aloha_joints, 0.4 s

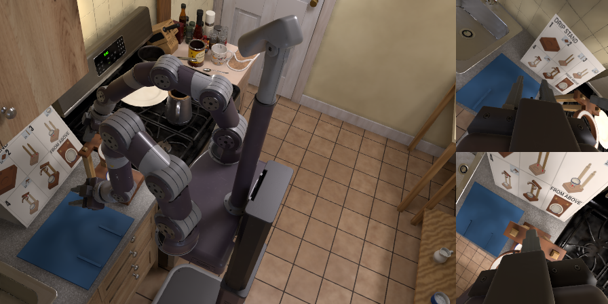R joints -8 25 42 69 33 26 -63, 573 -67 1179, 33 28 -90, 68 -74 1, 0. L joints -9 13 36 134 16 -56 27, 438 182 1204, 79 11 -60, 39 -85 35, 36. Torso joints 956. Base. Camera -175 718 2355, 16 -63 -76, -91 -39 13
[-0.157, 0.232, 0.621, 2.335, 0.286, -0.970, 0.472, 0.38, -0.134, 0.439, 0.738, 1.196, 0.573, 0.451, -1.092, 0.00, 0.956, 0.000, 0.000, 0.000]

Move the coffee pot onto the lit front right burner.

[-0.159, 0.234, 0.623, 2.334, 0.287, -0.970, 0.472, 0.38, -0.153, 0.249, 0.730, 1.447, 0.380, 0.319, -0.803, 0.00, 0.957, 0.000, 0.000, 0.000]
